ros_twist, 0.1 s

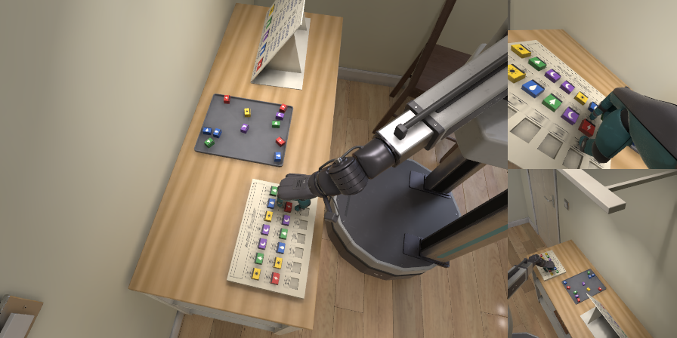R 500 420 38, 0 0 -100, 100 8 0, 16, tips 15 23 122, 15 73 123, 7 33 75, -8 29 69, -17 30 62. Base. Camera 496 779 855, 14 -47 -87, -95 -31 1

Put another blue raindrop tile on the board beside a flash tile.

twist: {linear: {x: 0.000, y: 0.000, z: 0.000}, angular: {x: 0.00, y: 0.00, z: 0.00}}
gripper: {position: 0.018}
thumb: {thumb_x: 0.000, thumb_y: 0.000, thumb_z: 0.000}
index: {index_x: 0.000, index_y: 0.000, index_z: 0.000}
middle: {middle_x: 0.000, middle_y: 0.009, middle_z: -0.017}
ring: {ring_x: 0.000, ring_y: 0.000, ring_z: 0.000}
little: {little_x: 0.000, little_y: 0.000, little_z: 0.000}
cmd_vel: {linear: {x: 0.000, y: 0.000}, angular: {z: 0.00}}
